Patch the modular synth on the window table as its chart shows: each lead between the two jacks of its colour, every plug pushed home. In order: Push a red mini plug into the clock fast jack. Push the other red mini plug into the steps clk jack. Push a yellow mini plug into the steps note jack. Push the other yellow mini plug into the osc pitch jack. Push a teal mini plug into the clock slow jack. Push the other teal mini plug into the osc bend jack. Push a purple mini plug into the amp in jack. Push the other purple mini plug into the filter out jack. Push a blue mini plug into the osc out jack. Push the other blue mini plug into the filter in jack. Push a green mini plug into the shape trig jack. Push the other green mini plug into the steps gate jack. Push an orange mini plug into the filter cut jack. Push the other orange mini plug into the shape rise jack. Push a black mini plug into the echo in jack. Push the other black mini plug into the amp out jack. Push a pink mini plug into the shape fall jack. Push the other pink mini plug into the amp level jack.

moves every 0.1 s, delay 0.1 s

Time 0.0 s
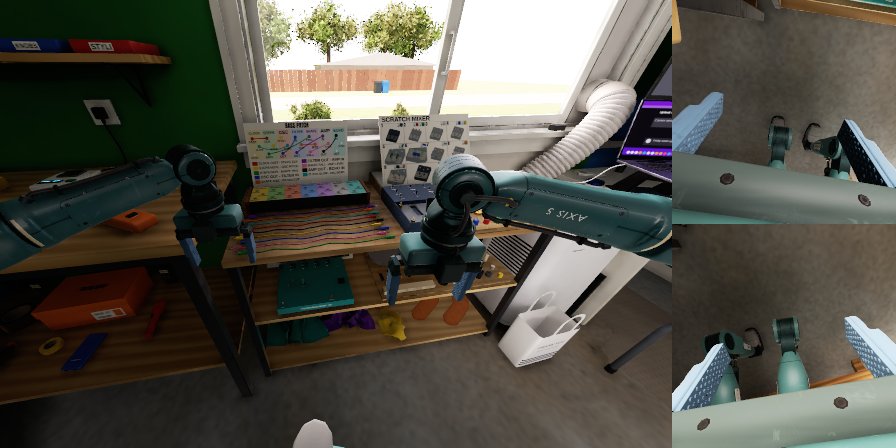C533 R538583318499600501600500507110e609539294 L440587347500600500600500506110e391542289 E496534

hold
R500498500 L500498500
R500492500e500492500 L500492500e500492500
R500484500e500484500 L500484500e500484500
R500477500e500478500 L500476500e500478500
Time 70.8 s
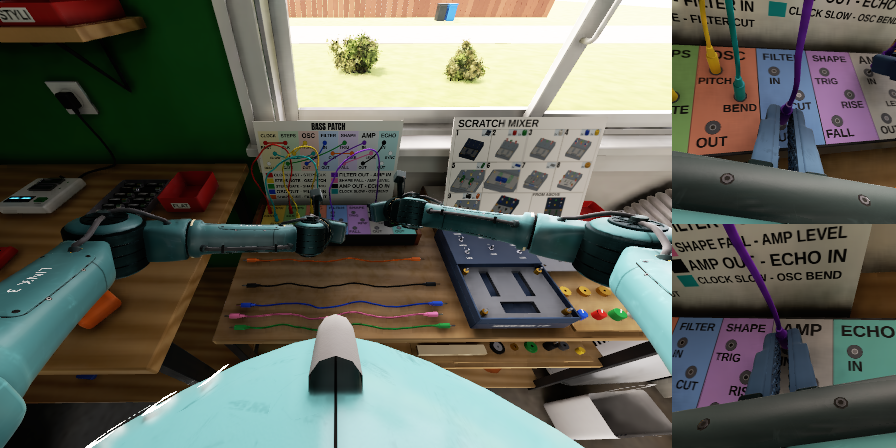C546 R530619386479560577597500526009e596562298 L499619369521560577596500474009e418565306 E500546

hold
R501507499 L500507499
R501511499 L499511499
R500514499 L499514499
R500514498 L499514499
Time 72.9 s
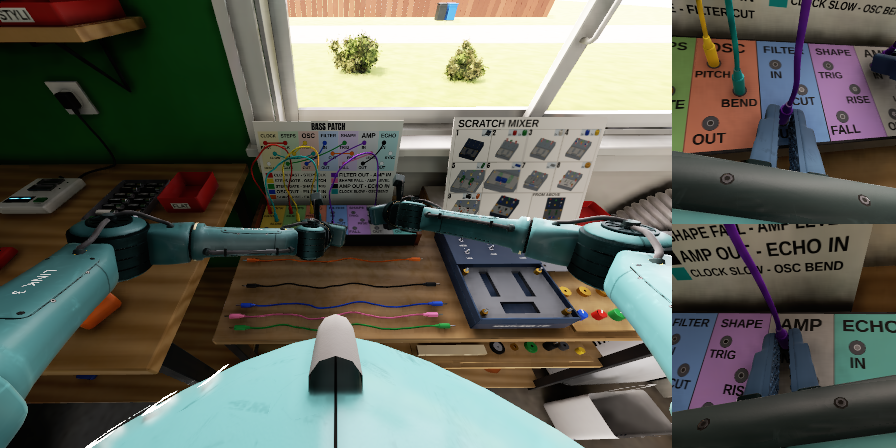C546 R530622386480560577597500526015e596564297 L499622368521560577596500473016e418567305 E500546

L500500500
hold
R500498497 L499498497
R502495493 L498495493
R504490484500500499500 L496490486499501501500
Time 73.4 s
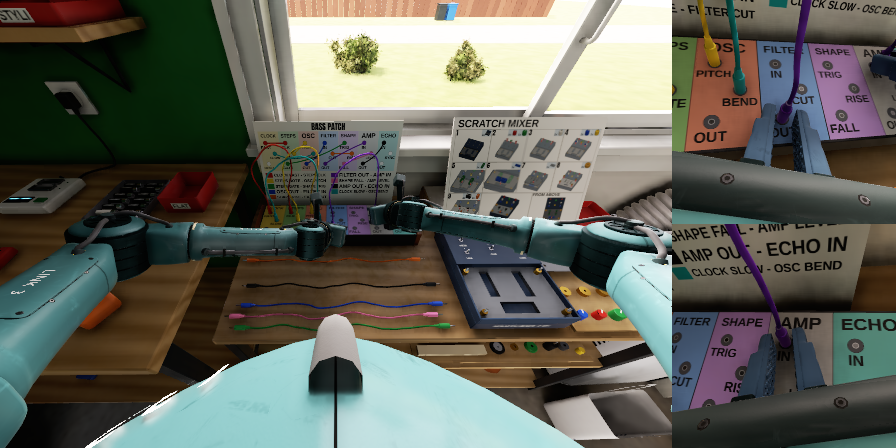C546 R531621385480561577597500526017e596564297 L499622367521560577596500473017e418566305 E500546

R507487476499499498500e519487492 L494486480498502502500
R509483467496496496500 L491482475496504505500e485482501
R511481460494494493500 L489483472494506508504e485476502
R512481454493493491500 L486488474492508511500e486476501
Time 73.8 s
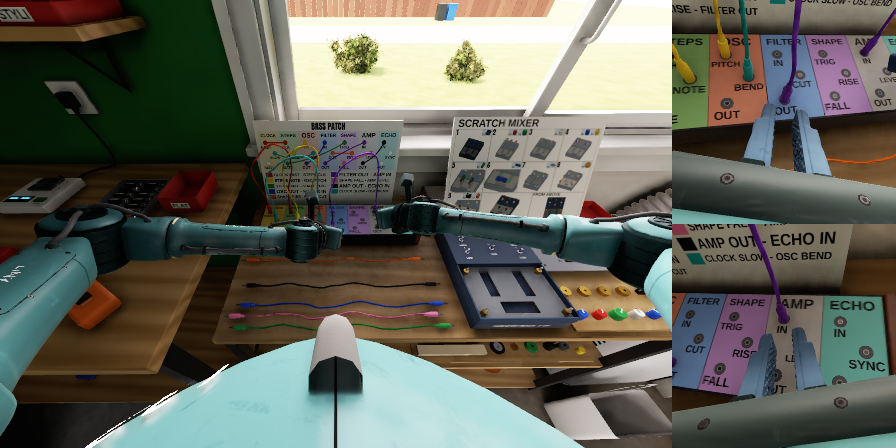C546 R534615374479564574596497529017e603559294 L496615359521564574595504469019e413562305 E500546

R513483453492493490504 L484496477490509512500
R513488459491492489500 L482501481489509513500
R512494466491491488500 L481504482489510513500
R511501473490490488500 L480506483490510513500
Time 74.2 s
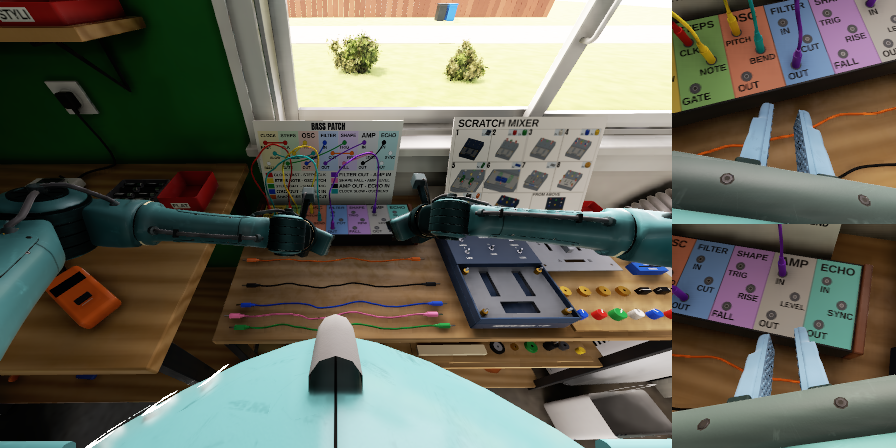C546 R539608356482574565591487540021e613549288 L489613350518577562589515456021e407553305 E500546

R510506477489490487500 L481505483490510513500
R510508480489490486500 L481505483489510513500
R510508480489489486500 L481504483489510513500
R510507481490489487500 L479504483490510513500e498484500
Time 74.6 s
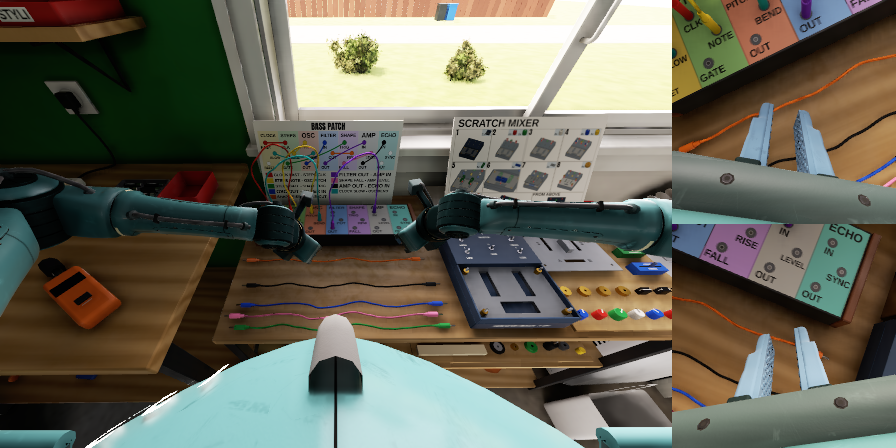C546 R543611347489585551580478555021e614544287 L480615343510587548577523441021e403547304 E500546

R510507481490490487500 L479504483490510513500
R510507481489490486500 L480504483490509513500
R511507481489490486500 L480504482489509513500
R511507481490490486500e493491508 L480504482489510513500
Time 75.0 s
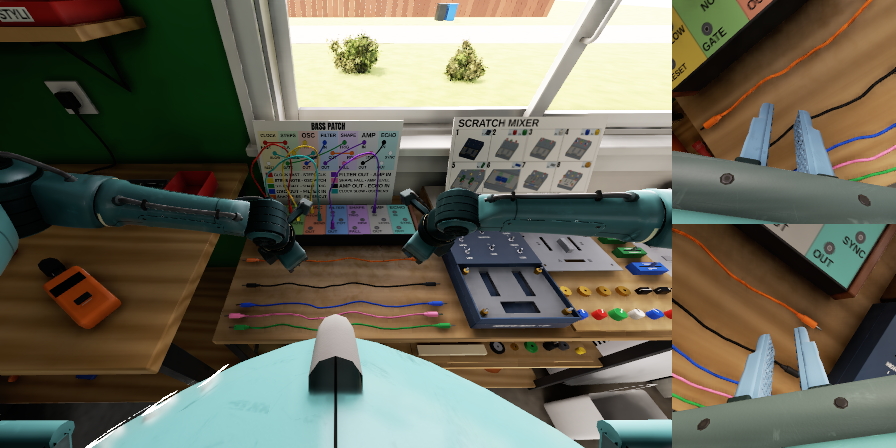C546 R547613339500593536566473570021e613541288 L472617336499594535563527427021e402541304 E500546

R511507480490490487500 L480503483490510513500
R511506481490490487500 L479503483490510513500
R512506481489490486500 L479503483490510513500
R512505481489490486500 L479503483490510513500
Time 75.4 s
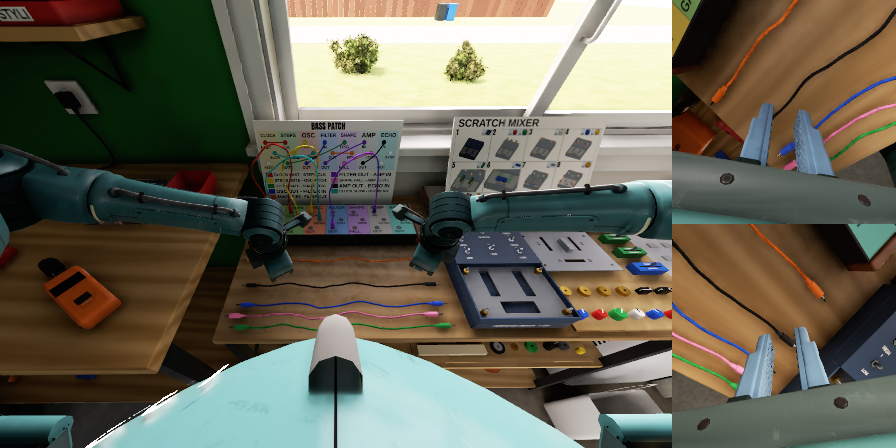C546 R552616330513596523549473583021e611538291 L463618328485596522546526415021e402538304 E500546

R511505482490490486500 L479502484490510513500
R511505481490490487500 L480502484490510513500
R511505482489489487500 L480502483490509514500
R512505482489490486500 L479502483490509514500e507495504
